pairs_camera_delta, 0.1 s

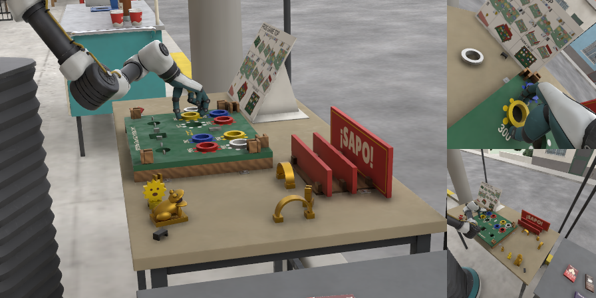R -104 -111 2073, 5 95 31, 90 -17 40, 57, tips 15 10 125, 24 82 126, 6 83 125, -10 43 56, -22 42 51. Base. Camera 600, -4 -95 -31

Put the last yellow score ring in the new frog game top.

position x=+0 y=-2 z=-1 grip=+2 thumb thumb_x=+0 thumb_y=-2 thumb_z=+0 index index_x=+0 index_y=+0 index_z=+0 middle middle_x=+0 middle_y=+0 middle_z=+0 ring ring_x=+0 ring_y=+0 ring_z=+0 little little_x=+0 little_y=+0 little_z=+0 | base forward=+0 left=+0 turn_left=+0.0
